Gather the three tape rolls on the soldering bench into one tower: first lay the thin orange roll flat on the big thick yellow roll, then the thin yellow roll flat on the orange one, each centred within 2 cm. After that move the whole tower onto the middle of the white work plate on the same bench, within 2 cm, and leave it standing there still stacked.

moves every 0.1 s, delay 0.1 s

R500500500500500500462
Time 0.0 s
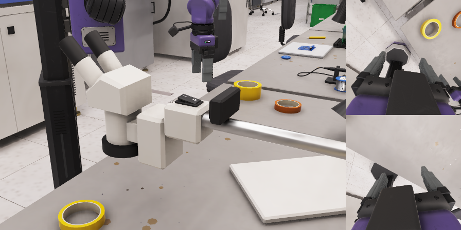C522 R522585535500600500524500403094e476468569 L543553626500600500524500403094e469478660

R507501502 L496500505
R518503504500500499500 L489500514
R534507507500500498500 L480500527
R547510510501500497500 L473499538
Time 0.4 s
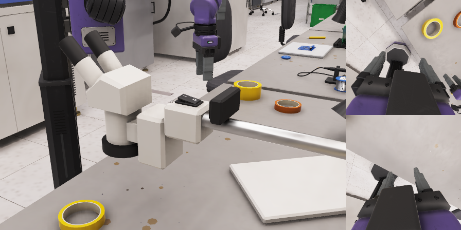C522 R525586536500600500524500403056e478468569 L541553628500600500524500403094e468477661

R557511512501500497500e535519498 L468500545
R562512513501500497500e537523500 L466500547
R564513514501500496500e537526501 L468500543
R565513514501500496500e536528499 L474500536
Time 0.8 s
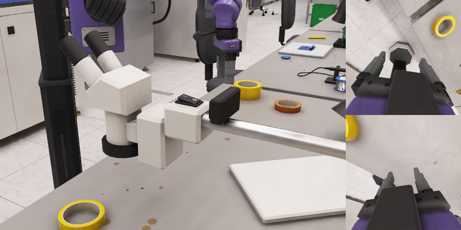C522 R544590540503600501524500403056e488474568 L531553642501600500524500403094e458470670

R565513514501500496500e534530498 L482500524
R566513513501500496500e533532497 L491500513
R566513513501500496500e532534496
R566513514501500495500e531537495
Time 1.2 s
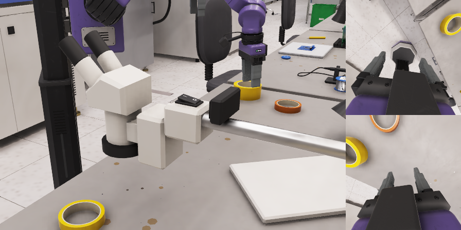C522 R568595545507600502524500403056e503487567 L525553651501600500524500403094e451467677

R566514514501500495500e531541493
R565515514501500495500e530545491
R561520512501500496500e529550489
R555527511501500496500
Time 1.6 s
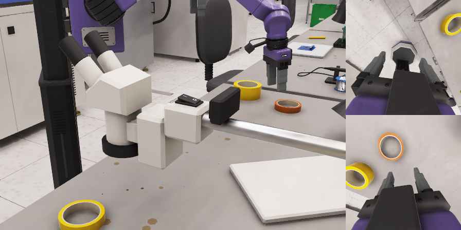C522 R590600549511599503524500403056e514502564 L525553651500600500524500403094e451467677

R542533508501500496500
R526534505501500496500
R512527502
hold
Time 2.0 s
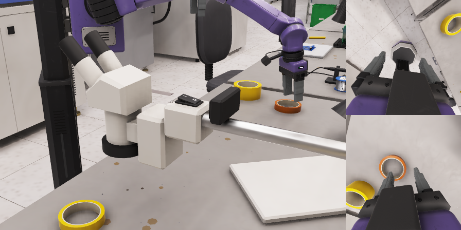C522 R601609551514599504524500403056e519515561 L525553650500600500524500403094e451467677

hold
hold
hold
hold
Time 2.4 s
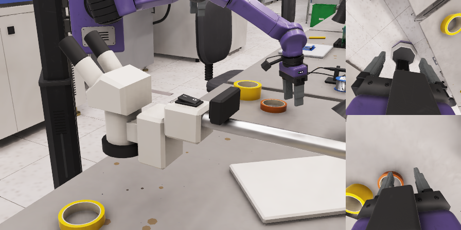C522 R601612551515599504524500403056e520518560 L525553651500600500524500403094e451467677

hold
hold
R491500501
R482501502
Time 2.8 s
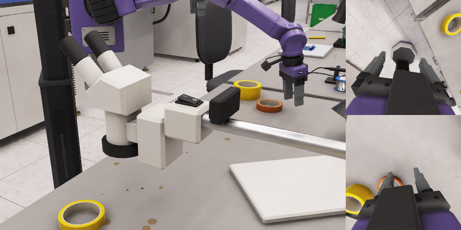C522 R601612551515599504524500403056e520518560 L525553651500600500524500403094e451467677

R470501503
R466503503
R472510502
R484518502
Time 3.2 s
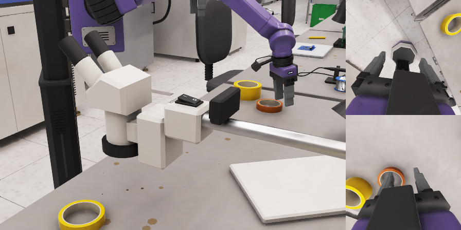C522 R592613552515599504524500403056e517511564 L525553651500600500524500403094e451467677

R495522501 L500500500
R500521501
R502513500
hold
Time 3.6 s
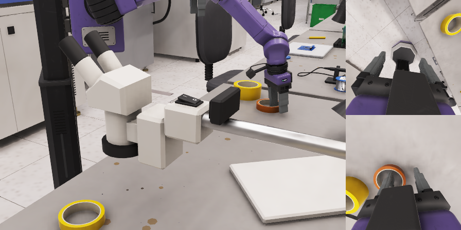C522 R590619552515599504524500403056e517512564 L525553651500600500524500403094e451467677

hold
R499499500500500500460
R500500500500500500460
R500500500500500500465
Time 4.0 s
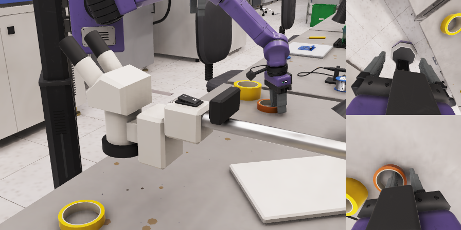C522 R590620552515599504524500403016e518513564 L525553651500600500524500403094e451467677

R500500500
hold
hold
R500489500e497494504
R500476500
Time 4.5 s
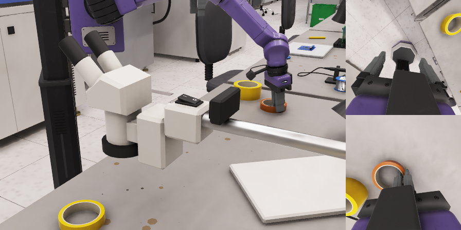C522 R590620552515599504524500403009e518513564 L525553651500600500524500403094e451467677

R500458502
R497449507
R490455522
R482470538
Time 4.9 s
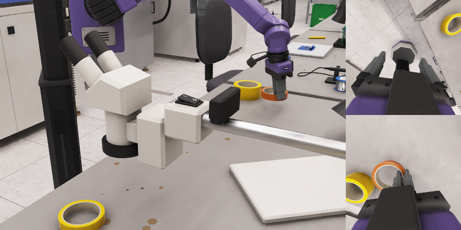C522 R590607553516599504524500403009e515506566 L525553651500600500524500403094e451467677

R476486553
R474495558e479484526
R474499557e482486519
R476502551e486488511
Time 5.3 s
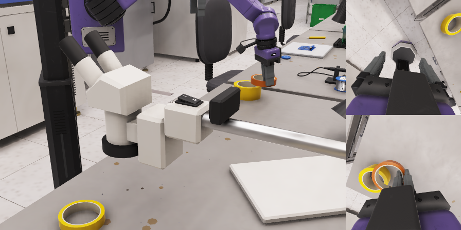C522 R581602573515599503524500403009e506496576 L525553651500600500524500403094e451467677

R481507542e492494507
R486513531e498500504
R492516519e503505500
R496517509e506506497
